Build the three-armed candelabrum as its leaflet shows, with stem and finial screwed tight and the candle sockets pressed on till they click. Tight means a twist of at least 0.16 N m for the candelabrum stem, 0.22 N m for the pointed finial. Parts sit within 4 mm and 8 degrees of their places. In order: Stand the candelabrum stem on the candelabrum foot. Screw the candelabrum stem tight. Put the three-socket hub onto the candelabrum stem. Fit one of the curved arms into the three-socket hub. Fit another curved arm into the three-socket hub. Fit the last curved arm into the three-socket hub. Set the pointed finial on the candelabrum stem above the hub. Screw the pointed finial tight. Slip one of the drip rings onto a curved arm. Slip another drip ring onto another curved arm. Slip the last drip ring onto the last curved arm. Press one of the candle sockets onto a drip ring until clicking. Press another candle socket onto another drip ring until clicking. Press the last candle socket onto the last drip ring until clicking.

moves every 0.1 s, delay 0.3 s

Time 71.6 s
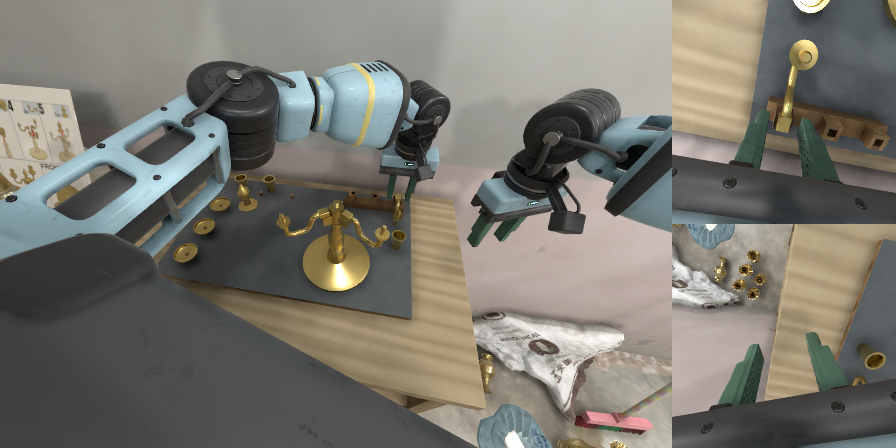C550 R567593321500600500403500477045e607535256 L535608363500600503401500516030e468540326 E526550

hold
hold
hold
hold
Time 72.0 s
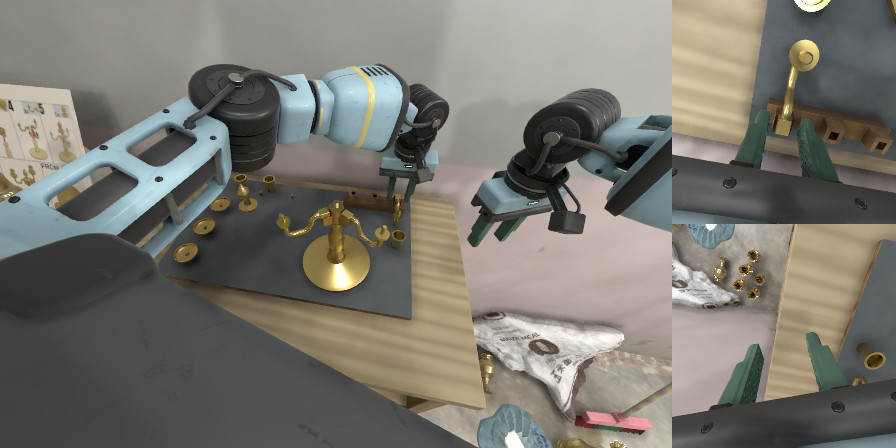C550 R567593321500600500403500477045e607535256 L535609363500600503401500516023e468540326 E526550

hold
L500497500
L500493500
L500484500500496500500
L499476499500489500500
L498467498500475500500
